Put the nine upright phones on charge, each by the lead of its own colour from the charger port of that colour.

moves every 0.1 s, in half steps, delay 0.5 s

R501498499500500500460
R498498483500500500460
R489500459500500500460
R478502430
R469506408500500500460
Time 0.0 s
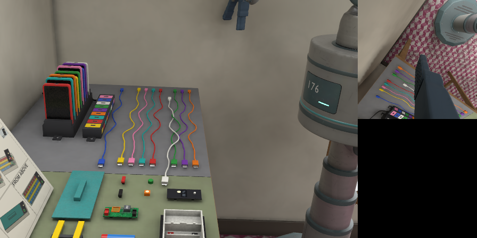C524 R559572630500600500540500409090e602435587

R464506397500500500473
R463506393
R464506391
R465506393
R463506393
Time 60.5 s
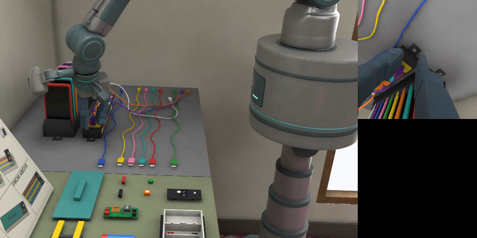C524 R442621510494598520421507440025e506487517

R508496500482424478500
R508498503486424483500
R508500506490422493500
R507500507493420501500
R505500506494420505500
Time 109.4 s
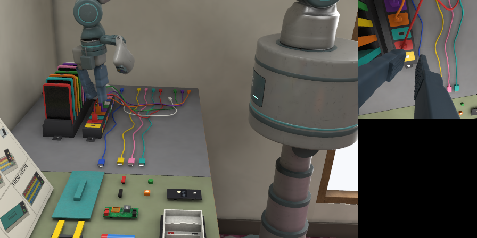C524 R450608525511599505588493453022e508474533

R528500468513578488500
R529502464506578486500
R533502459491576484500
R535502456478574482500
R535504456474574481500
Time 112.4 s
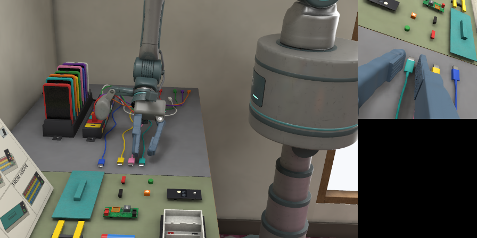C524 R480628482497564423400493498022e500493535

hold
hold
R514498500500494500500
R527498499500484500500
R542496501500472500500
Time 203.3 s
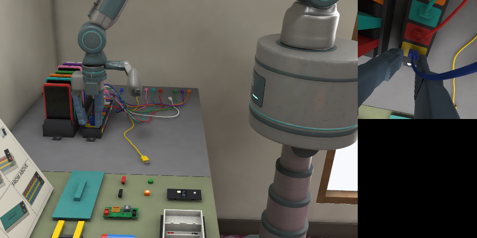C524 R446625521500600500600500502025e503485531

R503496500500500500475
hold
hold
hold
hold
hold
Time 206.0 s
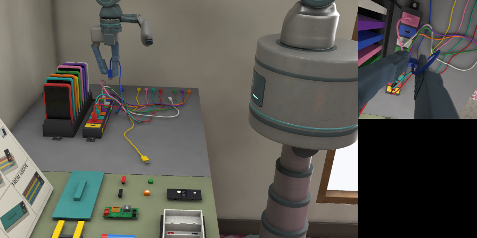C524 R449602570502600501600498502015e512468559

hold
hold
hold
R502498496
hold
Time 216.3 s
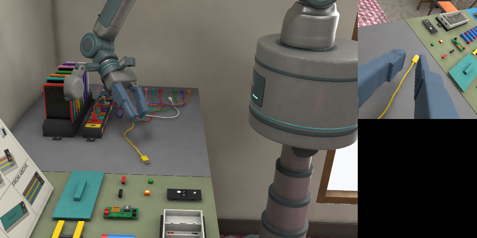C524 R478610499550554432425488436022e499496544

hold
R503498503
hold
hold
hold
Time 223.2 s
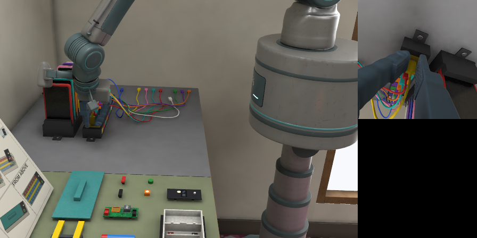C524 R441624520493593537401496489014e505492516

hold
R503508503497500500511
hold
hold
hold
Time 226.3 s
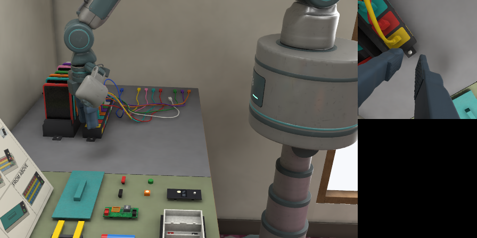C524 R445622510507600503572497431025e504488524

R504506521498454504500
R505504534499474501500
R503502544
R500500544
R496500531
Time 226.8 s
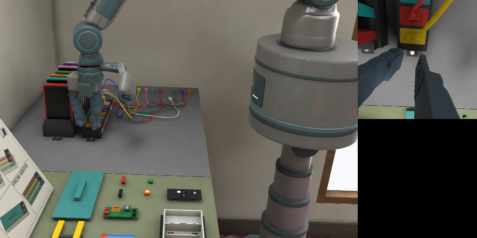C524 R446624513501600501600500491025e504485526

R497498517
hold
hold
R503498500500500500475
hold
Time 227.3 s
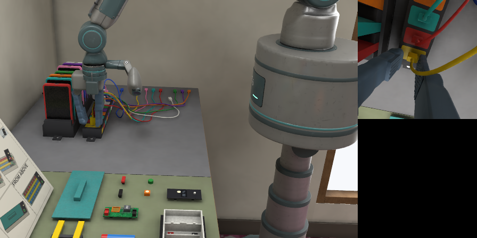C524 R446625521500600500600500502025e504485530

hold
hold
hold
hold
R503504500
R503512500
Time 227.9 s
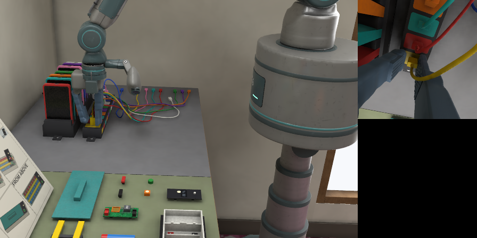C524 R445625522500600500600500502015e503485532

R503520500
R503526500
R504526502
R504524502
R504514502
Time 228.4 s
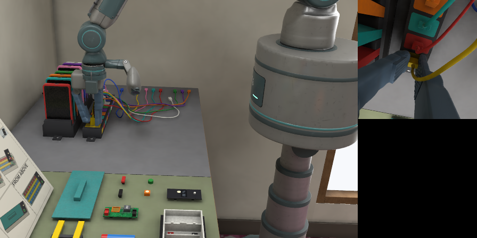C524 R445625522500600500600500502015e503486532

R506504500
R506502500
hold
hold
R506502500500500500510
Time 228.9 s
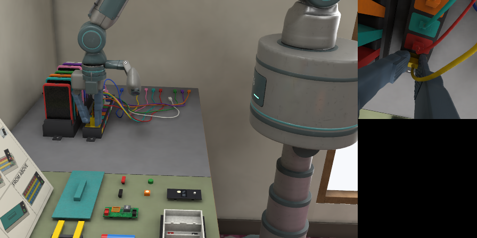C524 R445625522500600500600500502014e503487532

R504502502500500500506
hold
hold
R503488500
R503476500
R503456500
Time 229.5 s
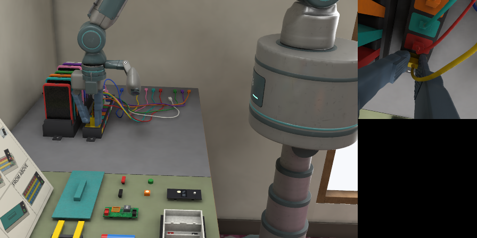C524 R445625522500600500600500502015e503486532

R501436501
R507428510501508499500
R516434523503524497500
R528454539504544496500
R536472554506564495500
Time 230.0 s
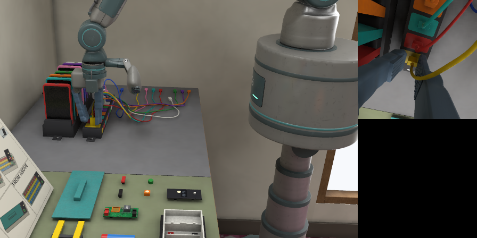C524 R445622522500600500600500502021e504483532

R542486562504574493500
R543492567504578493500
R546492567507578493500
R545492565507578493500
R546492564507576493500
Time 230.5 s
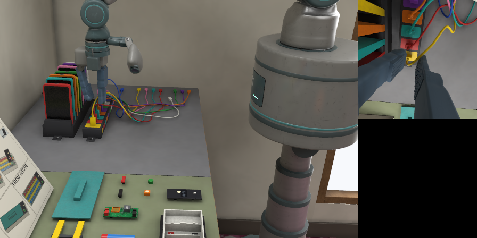C524 R449609528502600502598499480021e509473534

R545494565507576493500
R542492559507572493500
R539492554507566493500
R533494544506552495500
R524496532504540496500
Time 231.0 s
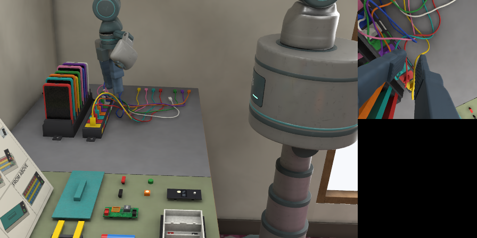C524 R461607546511599503557497418021e511467545

R515496519501524499500
R507496507501510499500
hold
hold
hold
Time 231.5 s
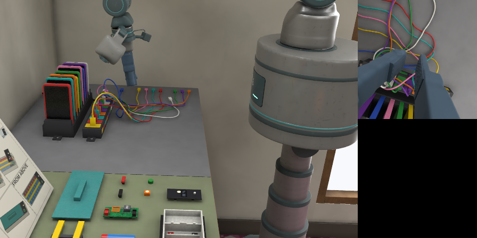C524 R469606559517599501507500400021e513465554

hold
R515496530504490496500
R526494563509478492500
R537494592513470488500
R540494605517464486500
R542496609520460484500
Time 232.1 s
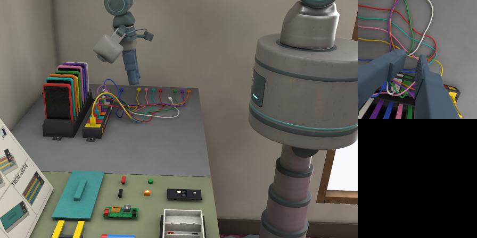C524 R469606560518598501502500400021e513465555

R542500606520456481500
R537502592525446477500
R530504579531436474500
R523506566534430471500
R521508563534430471500
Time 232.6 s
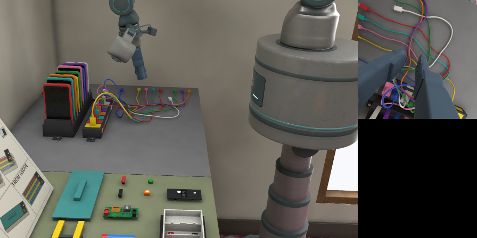C524 R476605580524596515526509404021e514465562

R519512559534430471500
R517514556532432473500
R515518551531436474500
R514522550528442477500
R515538549522456482500
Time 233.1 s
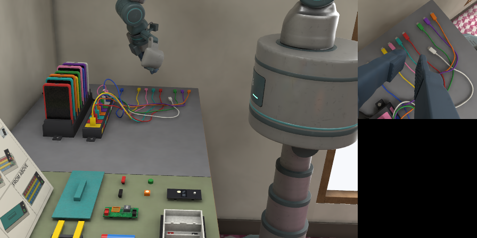C524 R484607602526582550572518433021e511470561

R515554546515470486500
R516554537509480492500
R512542527506484495500
R509522513
hold
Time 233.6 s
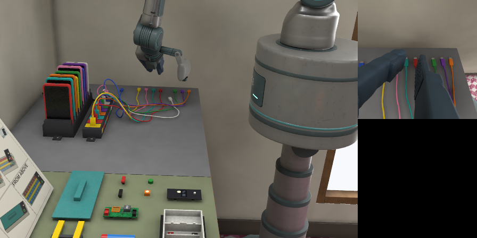C524 R487611615508563577598510482021e506478561

hold
hold
R501498499
hold
R493504498503498500500
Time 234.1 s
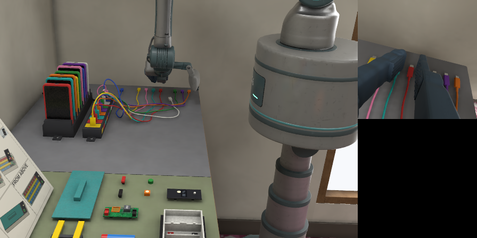C524 R489622624498556583600503501021e502492568

R476516501
R469526502500498500500
R474526502500498500500
R489522500
R499518499
R509514497
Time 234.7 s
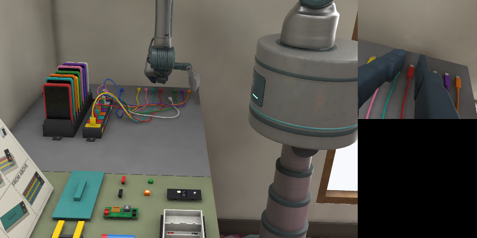C524 R489623624497556583600503501021e502493568

R521506499
R523500498
R516498499
R507490499
R504476502503500497500
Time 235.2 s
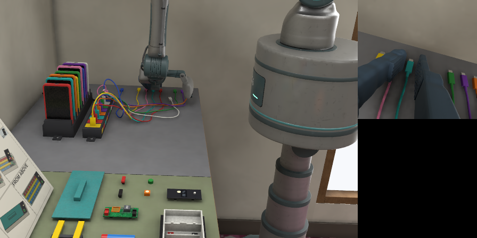C524 R483630625497555583600503502021e500501568

R511470503513500493500
R523478504529502487500
R532490503536504483500
R530494502533504483500
R521494502523504489500
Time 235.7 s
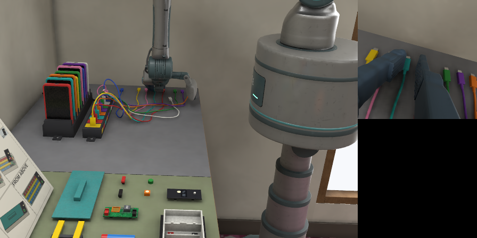C524 R487630625496555583600503502021e501499568

R513496502
R506496500504500499500
hold
hold
R499506499500500500497
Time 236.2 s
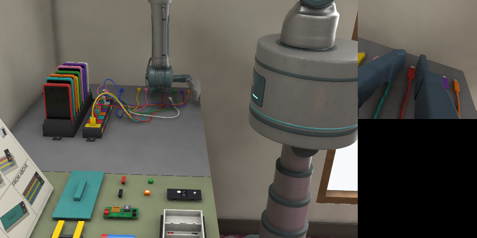C524 R492626626503537593600492500021e498508564

R497512500
R499516501500498500500
R500514500
R501514499
R503518497
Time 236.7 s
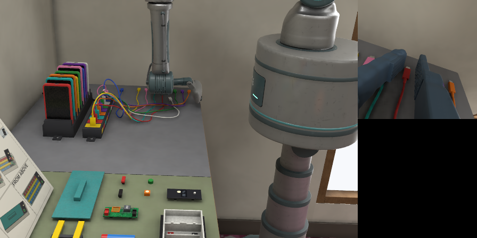C524 R493626626504532595599490499021e498511564

R504518499
hold
hold
R504506499
R504498499
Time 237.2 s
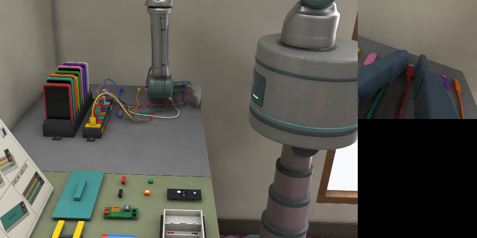C524 R492629626503531595600491500017e497514564

R503494494497502494500
R503494489499504496500
R502500490499504499500
R503506494
hold
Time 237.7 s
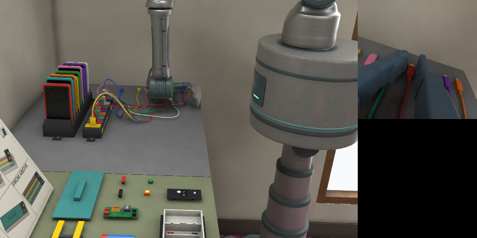C524 R492629626503531595600492500016e497514564

hold
hold
R504504499499500496483
hold
hold
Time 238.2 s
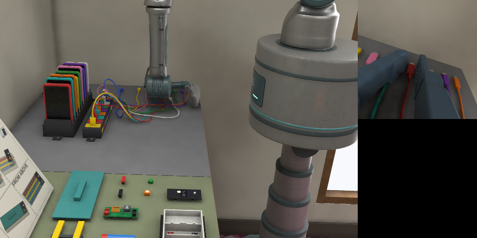C524 R492629625505532595600491497017e497514563

R504502499
hold
hold
hold
hold
R501498499
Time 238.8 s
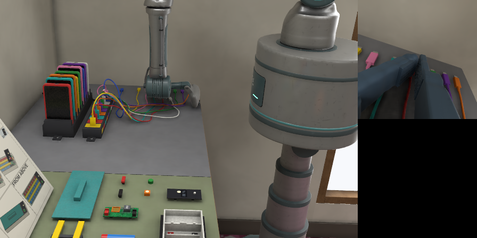C524 R492629625506532594600491497000e497514563

hold
R500498497
hold
hold
hold
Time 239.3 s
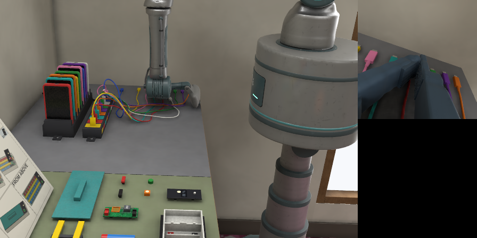C524 R492630625506532594599490497000e497514563

R501498499500500500517
hold
hold
hold
hold
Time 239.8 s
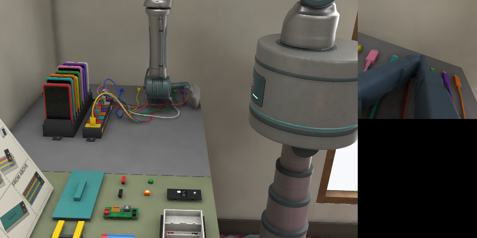C524 R492630625506532594599490497000e497515562

hold
hold
hold
hold
hold
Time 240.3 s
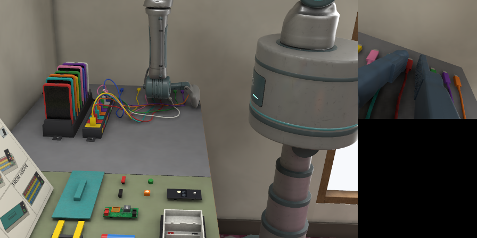C524 R492630625506532594599490497017e497515562

R500494500
R496492501501502501500
R496494501501504501500
R496500501500504500500
hold
R500500500
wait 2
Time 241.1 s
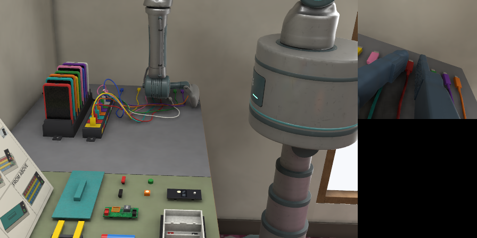C524 R491629625507532595599490496017e497514562

R501496499500500500483
hold
hold
hold
hold
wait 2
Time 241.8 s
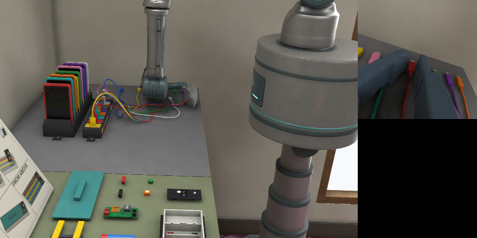C524 R491630625508532594599490495017e497515563

hold
R501498499501500501517
hold
R501498499500500500500
hold
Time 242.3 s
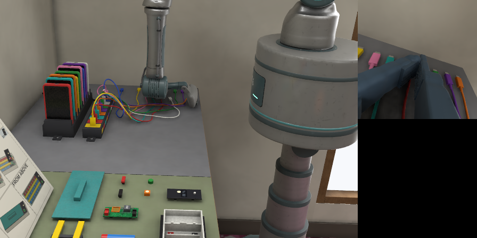C524 R491630625508532594599490495000e497515563

hold
hold
hold
hold
R501494504
R500494508500502500500
